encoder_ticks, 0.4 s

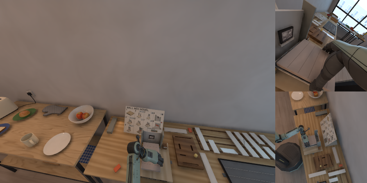R joints 30 -5 113 -39 -104 88, 333 -296 108, 8 -7 -99, -60 -80 1, 115, tips 20 -22 142, 27 134 145, 5 133 146, -16 133 142. Torso joints 757. Base. Head -30 33. Camera 107 -45 957, 73 -41 -55, -50 -87 0
2388,1994,3334,1599,866,3050,115,20,-22,142,27,134,145,5,133,146,-16,133,142,757,0,0,2048,1710,2425

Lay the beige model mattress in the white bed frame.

2394,2018,3285,1600,887,3066,115,17,-7,146,27,126,147,5,126,147,-15,126,144,757,0,0,2048,1710,2425
